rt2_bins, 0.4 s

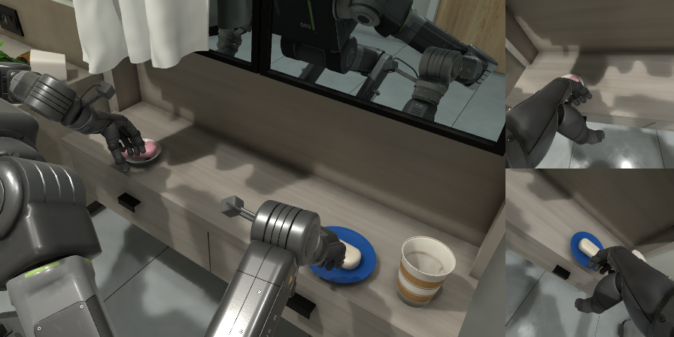R 422 -456 101, 0 0 -100, 100 0 0, 66, tips 15 6 124, 21 87 125, 4 87 125, -13 87 121, -27 90 109. L 468 16 107, 9 -44 -89, -89 -44 13, 66, tips 15 -6 125, 20 -87 126, 4 -87 126, -13 -88 122, -27 -90 109. Camera -18 -652 688, 65 45 -61, 59 -81 2

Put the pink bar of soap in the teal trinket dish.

0 128 128 128 128 128 128 80 128 128 128 128 128 128 128 128 128 128 128 128 128 128 128 126 127 129 126 127 128 79 128 128 128 128 128 128 128 128 128 128 128 128 128 128 128
